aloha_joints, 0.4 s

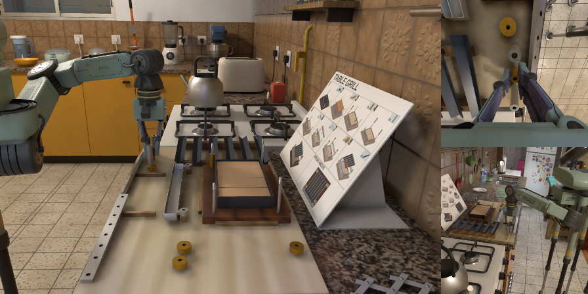R joints -90 105 67 126 -116 -99 -118, 547 133 42, 0 -1 -100, -97 23 0, 13. Torso joints 580. Base. Camera 481 -860 401, 25 91 -34, 97 -26 1
[-1.563, 1.825, 1.166, 2.197, -2.023, -1.729, -2.067, 0.11, 0.580, 0.000, 0.000, 0.000]

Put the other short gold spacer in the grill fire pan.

[-1.551, 1.862, 1.104, 2.148, -2.082, -1.773, -2.063, 0.07, 0.580, 0.000, 0.000, 0.000]
